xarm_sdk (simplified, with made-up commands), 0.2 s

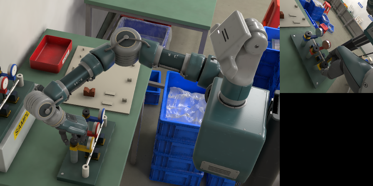R 495 35 126, 0 2 -100, -79 -62 -1, 17, tips 15 25 125, 15 69 126, 6 44 71, -10 40 64, -22 40 57. Base. Camera 115 884 1183, 16 -73 -67, -95 -29 10
arm.set_servo_cartesian([494.8, 34.6, 126.2, -179.5, 0.8, -52.0])
arm.set_gripper_position(149)
arm.move_thumb(15.0, 24.6, 124.6)
arm.move_index(15.0, 69.3, 125.6)
arm.move_middle(6.4, 43.6, 71.0)
arm.move_ring(-9.7, 40.2, 64.5)
arm.move_little(-21.8, 39.7, 56.6)
base.move(0.0, 0.0, 0.0)

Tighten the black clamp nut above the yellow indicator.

arm.set_servo_cartesian([495.8, 33.9, 126.7, -179.5, 0.1, -25.2])
arm.set_gripper_position(151)
arm.move_thumb(14.6, 23.8, 124.7)
arm.move_index(14.8, 68.3, 124.9)
arm.move_middle(6.4, 43.7, 72.9)
arm.move_ring(-9.8, 40.3, 65.2)
arm.move_little(-21.8, 39.9, 57.9)
base.move(-0.1, -0.1, 0.0)
